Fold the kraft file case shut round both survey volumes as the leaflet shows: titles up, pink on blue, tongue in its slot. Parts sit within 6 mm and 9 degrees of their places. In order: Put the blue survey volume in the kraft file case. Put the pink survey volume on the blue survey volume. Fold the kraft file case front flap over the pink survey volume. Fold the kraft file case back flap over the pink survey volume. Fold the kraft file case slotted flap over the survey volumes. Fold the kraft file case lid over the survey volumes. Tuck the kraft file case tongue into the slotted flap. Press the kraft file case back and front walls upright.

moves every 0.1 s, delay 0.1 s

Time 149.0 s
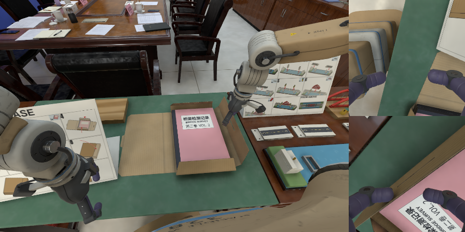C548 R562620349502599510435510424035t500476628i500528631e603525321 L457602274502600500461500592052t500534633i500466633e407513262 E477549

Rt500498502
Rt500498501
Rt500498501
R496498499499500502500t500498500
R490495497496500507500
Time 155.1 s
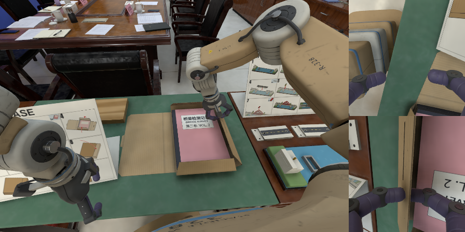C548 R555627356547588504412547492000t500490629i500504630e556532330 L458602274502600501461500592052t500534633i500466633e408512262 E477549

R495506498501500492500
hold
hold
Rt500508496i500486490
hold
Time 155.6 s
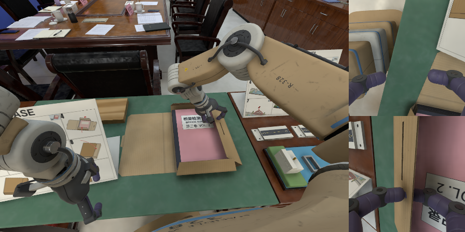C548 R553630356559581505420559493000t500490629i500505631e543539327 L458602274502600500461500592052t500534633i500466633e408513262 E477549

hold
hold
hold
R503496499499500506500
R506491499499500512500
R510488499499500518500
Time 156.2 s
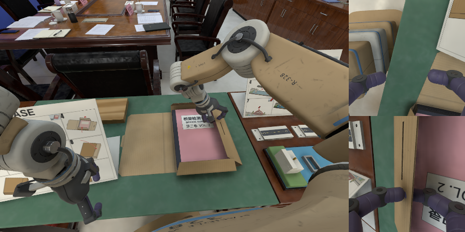C548 R554629356555583505417555493000t500490629i500504631e545538327 L458602274502600501461500592052t500534633i500466633e408513262 E477549

R513487500498500522500
R515487500498500523500
R516488500498500523500
R514491500498500520500
R513493500498500518500
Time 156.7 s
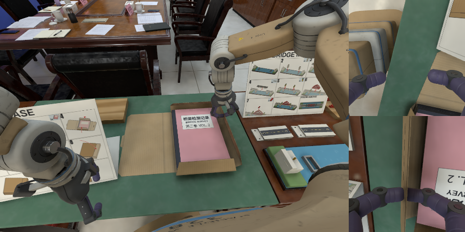C548 R559624356522598502403522492000t500490629i500503630e577526330 L457602274502600500461500592052t500534633i500466633e408513262 E477549

R510495499499500514500
R507496499499500509500e527505492
R504497499500500504500e511506497
hold
R500498499500500500500
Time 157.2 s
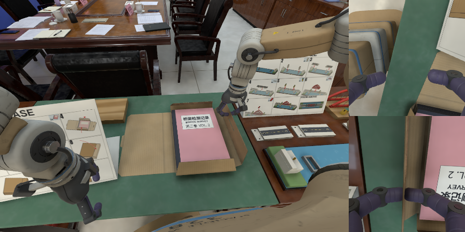C548 R562623356504600501400504491000t500490630i500503630e595527325 L457602274502600500461500592052t500534633i500466633e407513262 E477549

hold
hold
Rt500506497i500490493
Rt500502499i500496498
Rt500499500i500501500
Rt500497500i500503500
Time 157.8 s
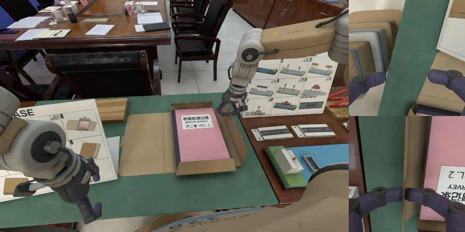C548 R562623357504600501400504491000t500490630i500503630e596528325 L457602274502600500461500592052t500534633i500466633e408513262 E477549

Rt500495500i500505500
Rt500483501i500521500
Rt500477504i500529503
Rt500483502i500524503
R500498498t500492501
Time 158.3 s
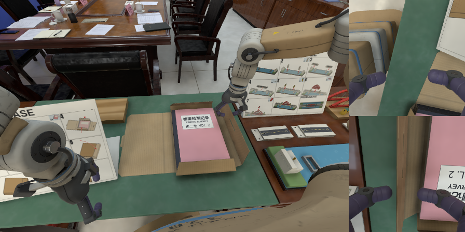C548 R562623357504600501400504491039t500470633i500526632e596528325 L457602274502600500461500592052t500534633i500466633e407513262 E477549

hold
hold
R499497498
R498495498
R498490498
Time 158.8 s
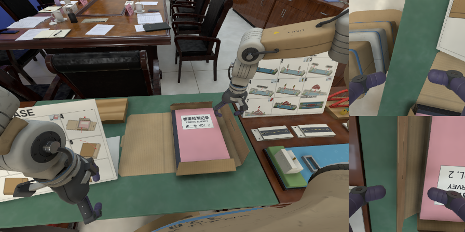C548 R562623356504600501400504491052t500465633i500534633e596527325 L457602274502600500461500592052t500534633i500466633e407513262 E477549

R498483499
R498476499
R497472497500498500500
R493476493499488500500
R488481488499477500500
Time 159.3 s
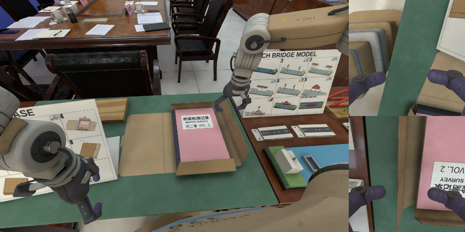C548 R561613356504600501401504489052t500465633i500534633e597523324 L457602274502600500461500592052t500534633i500466633e407513262 E477549

R483489484499468501500
R480493482499462501500
R480497481499461501500e489493502
R480497481499460501500e488492502
R480497480499460501500e490494502
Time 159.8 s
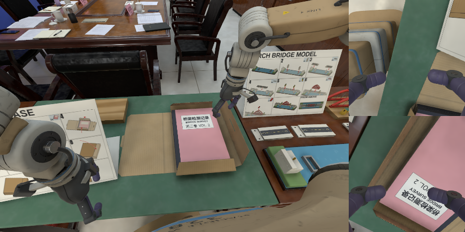C548 R553609348502600501425503434052t500465633i500534633e595519323 L457602274502600500461500592052t500534633i500466633e407513262 E477549

R481496481499461501500e490495502
R484497484499468501500e490496502
R488497488499475501500e492495501
R493498493499486501500e495498501
Re497501501
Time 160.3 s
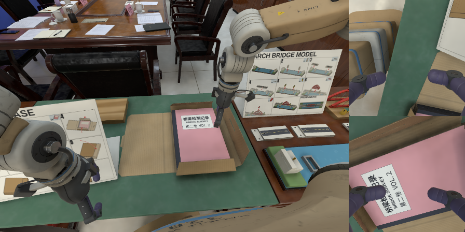C548 R545608341500600501473501404052t500465633i500534633e591516324 L457603274502600500461500592052t500534633i500466633e408513262 E477549

hold
hold
B500500501
R499498498 B500500509
B500500525
B500500542
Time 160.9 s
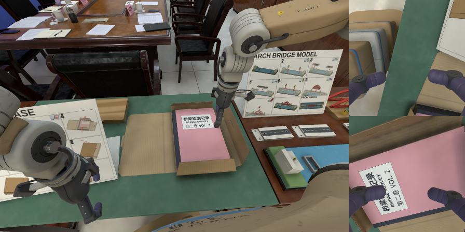C548 R544609341500600500474500403052t500465633i500534633e590516324 L457602274502600500461500592052t500534633i500466633e407513262 E477549

B500500556
B500500566
B500500571
B500500567
B500500559
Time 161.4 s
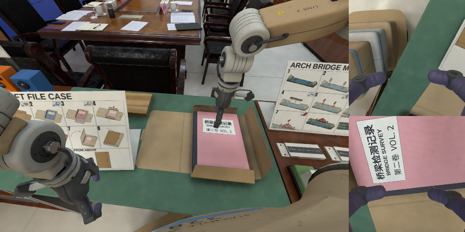C548 R544608341500600500474500403052t500465633i500534633e590516324 L457602274502600500461500592052t500534633i500466633e408513262 E477549

B500500548
B500500532
B500500515
hold
hold
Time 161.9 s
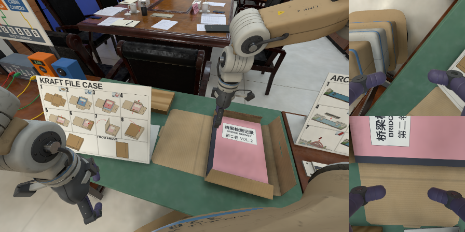C548 R545608341500600500474500403052t500465633i500534633e591516324 L458602274502600501461500592052t500534633i500466633e408513262 E477549

hold
hold
R486510499
R472523499
R459534500
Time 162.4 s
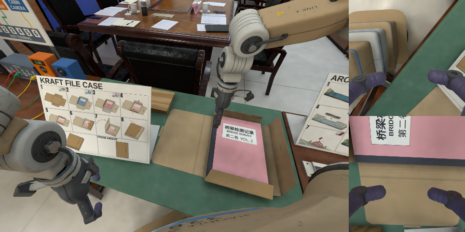C548 R543610341500600500474500403052t500465633i500534633e589517325 L457602274502600501461500592052t500534633i500466633e407513262 E477549

R453539500
R451543499
R456542499
R471535499
R485527499
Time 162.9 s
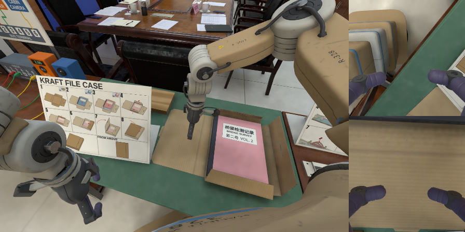C548 R521630341501600499474499403052t500465633i500534633e565530330 L458602274502600501461500592052t500534633i500466633e408513262 E477549

R496519499
R499513499501500500500
R501509499e494505500
R500505499
R500503499
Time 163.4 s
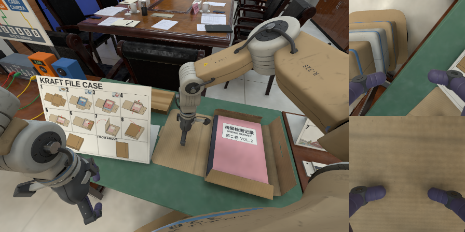C548 R517641341501600500474500403052t500465633i500534633e559537331 L458602274502600501461500592052t500534633i500466633e408513262 E477549

R500502499
R500502499
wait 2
R501503499i500500502
hold
R504503498
R507503497
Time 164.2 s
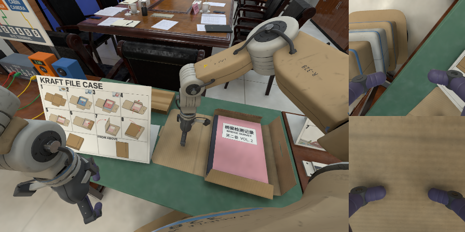C548 R517641341500600500474500403052t500466632i500534632e559538331 L458602274502600501461500592052t500534633i500466633e408513263 E477549

R511503496
R514503495t500499501i500501503
R515503495
R513503496
R510503497i500503503
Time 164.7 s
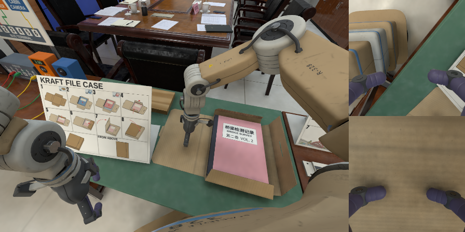C548 R520641340500600500474500404049t500466632i500532632e563537331 L458602274502600501461500592052t500534633i500466633e408513263 E477549

Ri500504503
hold
Ri500505503
hold
R502500498i500506503
R500495499t500499500i500506504
R496490503t500500499
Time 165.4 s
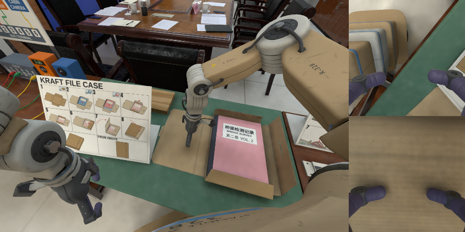C548 R522641340500600500474500404050t500466632i500533633e564537331 L458602274502600501461500592052t500534633i500466633e408513262 E477549

R490486507500499501500t500501500i500504502
R482485513499493503500i500498498
R475487516497486506500t500500501i500497497
R470492517496481509500
R468496517496478511500i500498499
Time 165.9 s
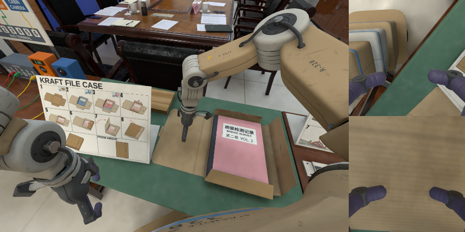C548 R515636345496600498483497402053t500466633i500536635e560534331 L458602274502600501461500592052t500534633i500466633e408512262 E477549

R468498516496478511500
R469498515496478511500
R470501514496479511500
R474504513497482509500
R483508508499488506500
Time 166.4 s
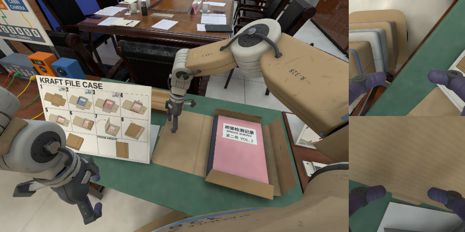C548 R499635353481597485522489403052t500466633i500534634e548539328 L458602274502600501461500592052t500534633i500466633e408512262 E477549

R492511503e483523491
R500510500501499501500
R501506498
hold
R501500498
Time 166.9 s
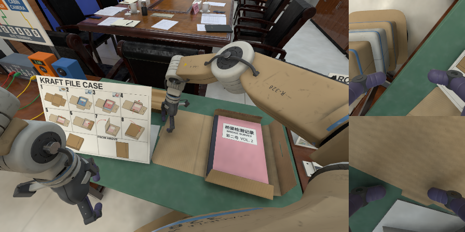C548 R494640355478596481534489407051t500466633i500534634e541548325 L458602274502600501461500592052t500534633i500466633e408513262 E477549

hold
hold
R504499497t500499501
R506499496
R508499496t500499501
R509499496t500499501
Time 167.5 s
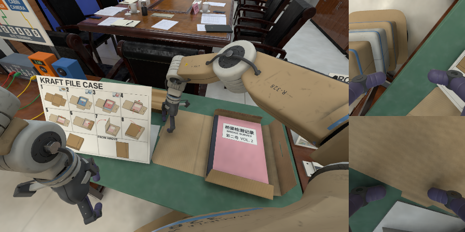C548 R495640355478596482534490406052t500466633i500534634e542547326 L458602274502600501461500592052t500534633i500466633e408513262 E477549

R511499495
R514500495
R516500494t500501500
R517500494499501500500
R517500494
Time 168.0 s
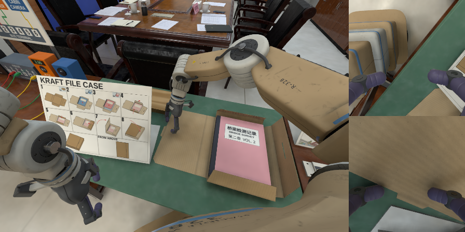C548 R499640354478596482534490407054t500463633i500534634e549545328 L458602274502600501461500592052t500534633i500466633e408513262 E477549

R517500494t500503500
R515500494
R513500494t500503499
R510500495t500503499
R507500496t500503499
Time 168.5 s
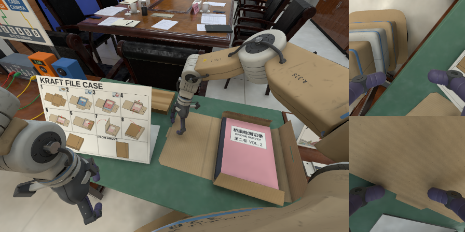C548 R506640352477596482534490406053t500464633i500534634e557543330 L458602274502600501461500592052t500534633i500466633e408513262 E477549

hold
hold
Rt500504500
Rt500504499
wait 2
R505500497t500504499
R507500496
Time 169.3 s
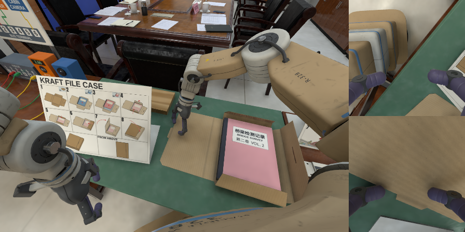C548 R507640352477596481534490406053t500465633i500534634e558543330 L458602274502600501461500592052t500534633i500466633e408513262 E477549

R508499496t500504499
R507499496
R506499497
hold
R498499499
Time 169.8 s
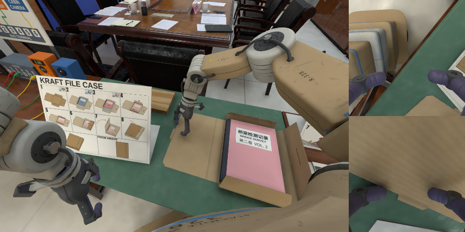C548 R510640351477596481534490406051t500466633i500534634e561543331 L458602274502600501461500592052t500534633i500466633e408513262 E477549

R495499500t500502500
R493497500
R494495500t500499501
R496490499t500498501
R498486499501501500500t500498500
